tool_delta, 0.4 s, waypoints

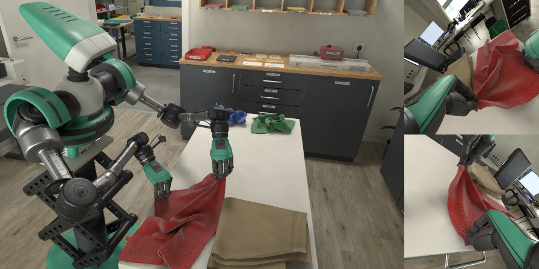R -128 722 878, 3 100 -1, 76 -3 -65, 1, tips 14 37 125, 20 51 126, 5 55 126, -13 47 122, -28 49 109. L 68 636 883, 5 100 -2, -1 2 100, 0, tips 13 -39 125, 21 -50 126, 4 -51 126, -13 -47 122, -28 -49 109. Base. Camera 1520, 1 47 88, 100 -2 0

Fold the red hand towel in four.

R499504464498500495499t505537482i498480492m500489495r500500500 L500500500t507463482i497520491m501510494r500500500l500500500 B500500500
